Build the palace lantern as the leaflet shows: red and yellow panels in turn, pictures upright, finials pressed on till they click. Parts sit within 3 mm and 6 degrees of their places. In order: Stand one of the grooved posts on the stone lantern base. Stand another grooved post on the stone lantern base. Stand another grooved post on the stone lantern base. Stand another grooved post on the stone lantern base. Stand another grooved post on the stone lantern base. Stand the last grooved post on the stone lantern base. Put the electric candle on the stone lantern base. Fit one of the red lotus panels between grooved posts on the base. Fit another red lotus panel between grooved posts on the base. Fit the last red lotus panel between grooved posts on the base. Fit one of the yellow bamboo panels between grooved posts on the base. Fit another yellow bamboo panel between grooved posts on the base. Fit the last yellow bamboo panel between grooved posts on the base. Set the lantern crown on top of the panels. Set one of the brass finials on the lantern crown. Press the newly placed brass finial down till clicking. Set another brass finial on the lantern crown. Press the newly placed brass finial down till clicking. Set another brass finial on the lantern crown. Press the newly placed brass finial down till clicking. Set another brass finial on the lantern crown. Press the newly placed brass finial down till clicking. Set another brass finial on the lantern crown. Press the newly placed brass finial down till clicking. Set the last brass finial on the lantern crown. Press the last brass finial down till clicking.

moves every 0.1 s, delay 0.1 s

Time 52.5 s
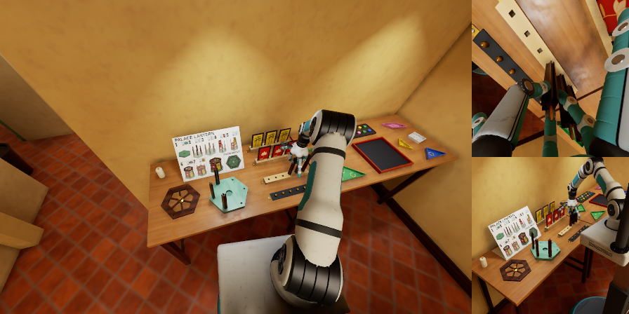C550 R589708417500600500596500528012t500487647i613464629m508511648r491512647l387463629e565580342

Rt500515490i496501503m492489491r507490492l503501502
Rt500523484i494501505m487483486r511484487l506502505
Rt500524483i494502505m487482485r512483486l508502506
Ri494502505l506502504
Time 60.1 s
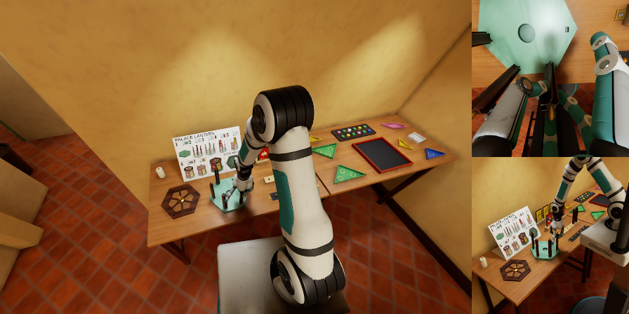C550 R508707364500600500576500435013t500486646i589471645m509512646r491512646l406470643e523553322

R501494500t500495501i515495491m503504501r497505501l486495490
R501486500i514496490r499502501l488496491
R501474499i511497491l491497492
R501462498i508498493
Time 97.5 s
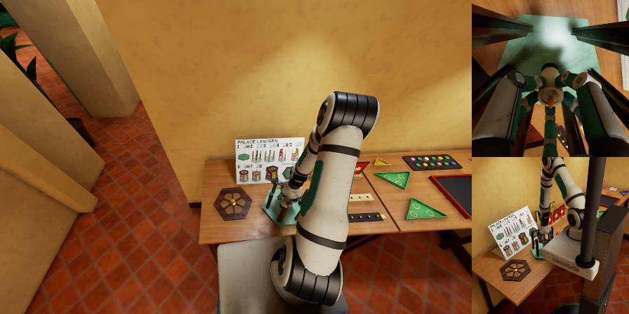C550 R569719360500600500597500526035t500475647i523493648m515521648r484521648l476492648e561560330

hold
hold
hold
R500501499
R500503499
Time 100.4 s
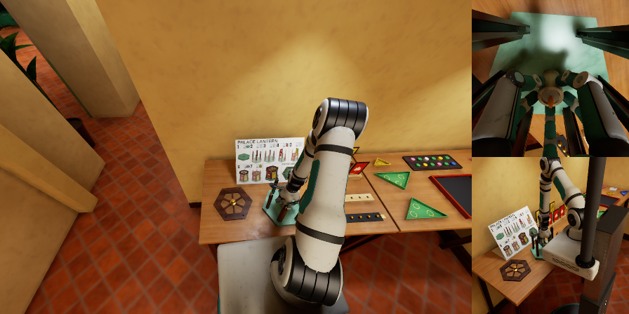C550 R569728361500600500597500526040t500473646i526492647m516523648r483523648l474491648e562567335

Rt500493501i508497500m504506500r496506500l492498500
Rt500496502m503504500r498504500l494498500
Rt500499502i504498500
Rt500501501l499500500
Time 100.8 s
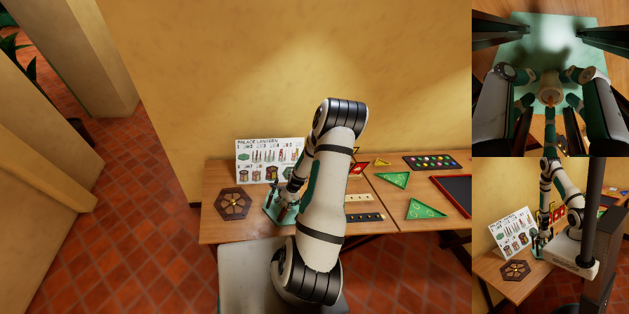C550 R569728360500600500597500526057t500462646i534489647m520529647r479529647l466489647e562567335

hold
hold
hold
R500490499
R500479499
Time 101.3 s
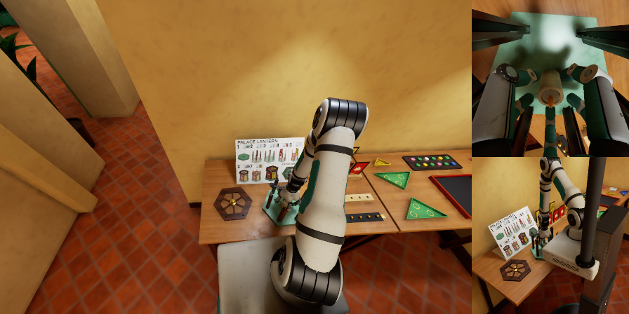C550 R569728360500600500597500526057t500463647i535488647m521530647r479530647l465489647e562567335

R501466498
R501455499
R500448499
R500447499
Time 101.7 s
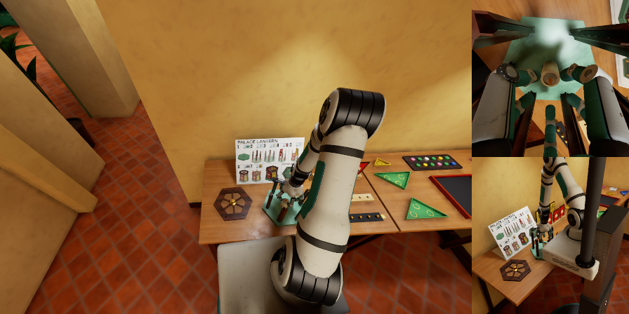C550 R569711360500600501597500526057t500463647i535488647m521530647r479530647l465489647e559556326

R500447499
R500450499
R500469499
R500489500
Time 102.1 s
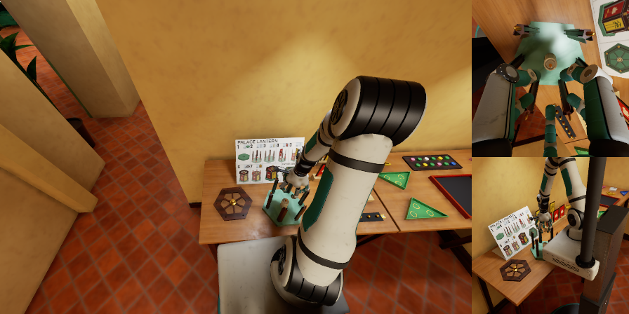C550 R569690361500600501597500526057t500463647i535488647m521530647r479530647l465489647e554542309

R501499500
hold
hold
hold
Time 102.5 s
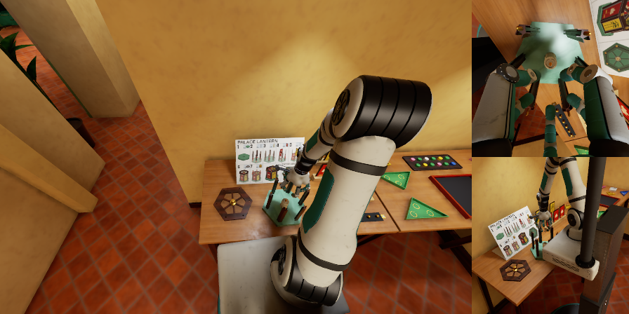C550 R569689360500600500597500526057t500463647i535488647m521530647r479530647l465489647e554541307

B500498500
B500492500
B499484500
B498476500
B498468500
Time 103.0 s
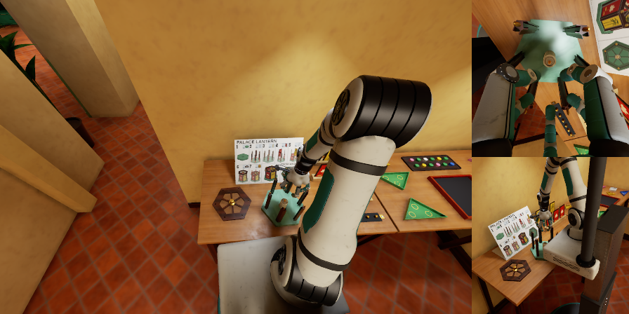C550 R570689360500600500597500526057t500463647i535488647m521530647r479530647l465489647e555541307

B498460500
B497454500
B497448500
B497443500
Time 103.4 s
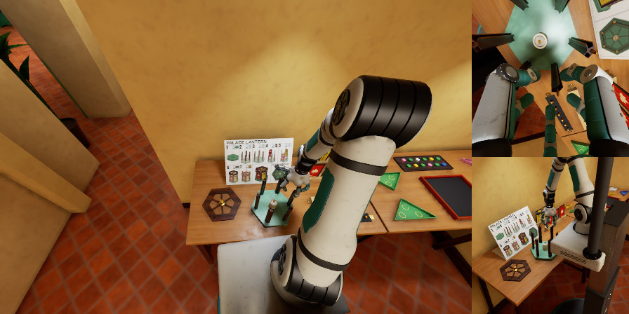C550 R569689360500600500597500526057t500463647i535488647m521530647r479530647l465489647e555541307

B496439500
B496437500
B496435500
B496434500
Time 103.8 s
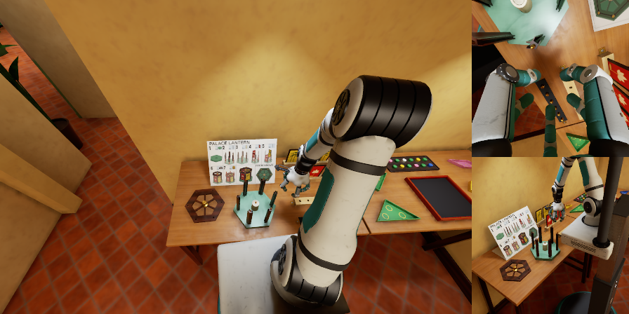C550 R569689360500600500597500526057t500463647i535488647m521530647r479530647l465489647e554541307

B496434500
B496435500
B496438500
B497442500
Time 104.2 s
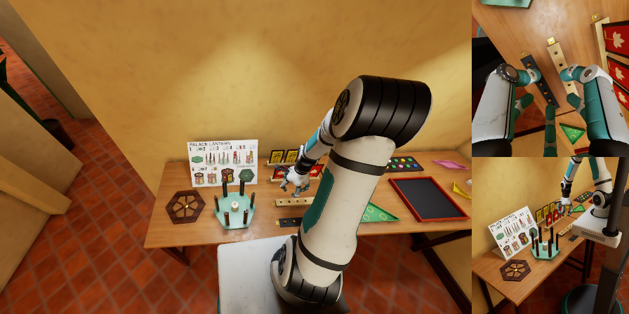C550 R569689360500600500597500526057t500463647i535488647m521530647r479530647l465489647e554541307

B497447500
B497452500
B497459500
B498466500
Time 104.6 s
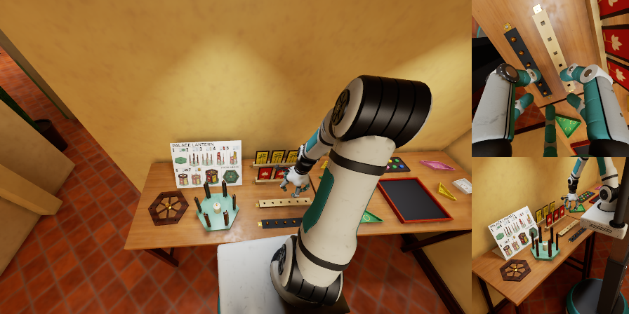C550 R569689360500600500597500526057t500463647i535488647m521530647r479530647l465489647e553541307

R498499499 B498473500
B499481500
B500490500
hold
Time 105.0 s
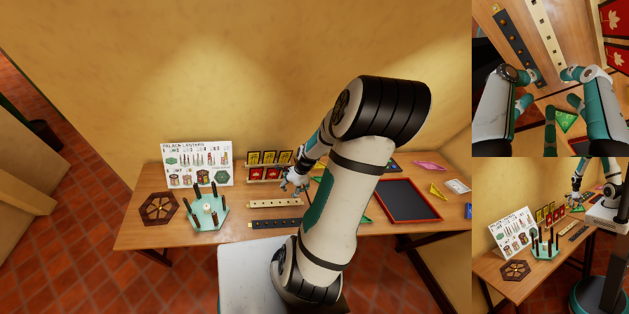C550 R568689361500600500597500526057t500463647i535488647m521530647r479530647l465489647e553541307

hold
hold
hold
hold
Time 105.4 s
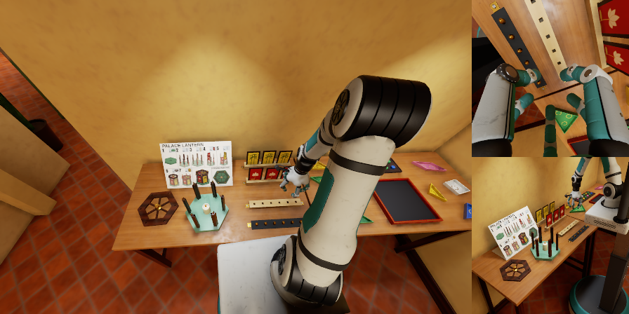C550 R569689361500600500597500526057t500463647i535488647m521530647r479530647l465489647e554541307

hold
hold
hold
R495500505500496500500t500503500i558481496m498496499r503496499l442481496
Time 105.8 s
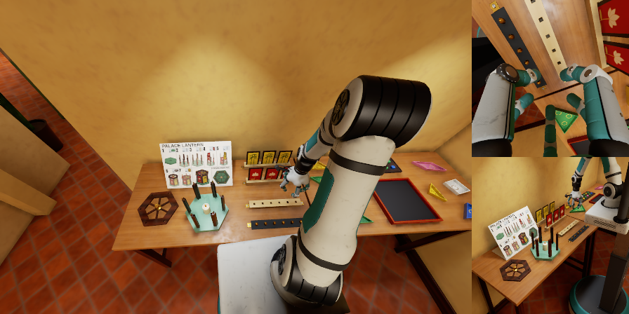C550 R569689361500600500597500526057t500463647i535488647m521530647r479530647l465489647e554541307

R488500512500492500500t500507500i578475482m496493500r505493500l422475482
R481501521500485500500t500509500m494491500r506491500
R476501527500478500500t500511500i532490481m493491500r507491500
R472502530500472500500t500511500r504495500
